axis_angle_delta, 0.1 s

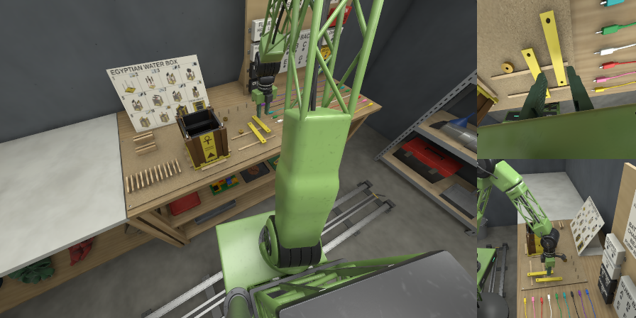R 623 -107 73, -8 -2 -100, 26 -97 0, 36. Camera 11 176 599, 57 -15 -81, -25 -97 0

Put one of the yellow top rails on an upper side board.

position: 0.5 -0.1 -2.6; rotation: 0.01 -0.23 -0.97 2.3
